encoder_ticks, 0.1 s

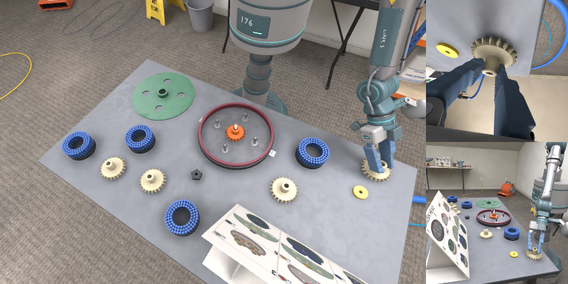R joints -56 71 84 -12 -18 8, 443 632 37, 32 58 -75, -87 49 1, 26. Torso joints 292. Base. Camera 965 369 694, -41 -31 -86, -55 84 -5
1415,2861,3008,1913,1844,2136,26,292,0,0,2048

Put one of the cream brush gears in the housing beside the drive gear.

1414,2855,3013,1913,1845,2136,0,292,0,0,2048
